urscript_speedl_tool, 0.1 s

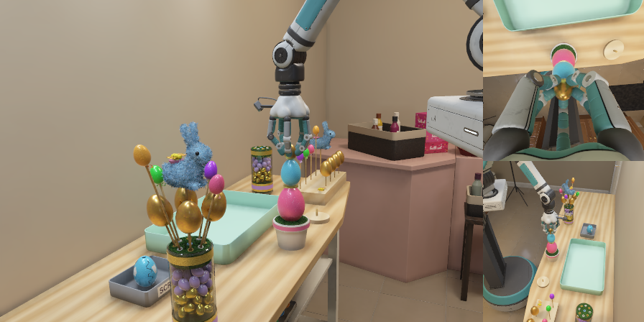R 125 228 1123, -1 100 0, 100 1 6, 27, tips 0 -21 147, 20 -6 146, 13 18 146, -13 17 147, -21 -7 146. Base. Camera 507, -1 22 98, 100 4 0

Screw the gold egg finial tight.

speedl(in_tool([0.000, 0.000, 0.000, 0.00, 0.00, 0.00]), a=5)
rq_move(235)
set_thumb([0.000, -0.022, 0.022])
set_index([0.029, -0.008, 0.020])
set_middle([0.017, 0.018, 0.021])
set_ring([-0.023, 0.021, 0.031])
set_little([-0.025, -0.007, 0.016])
set_base([0.000, 0.000, 0.00])
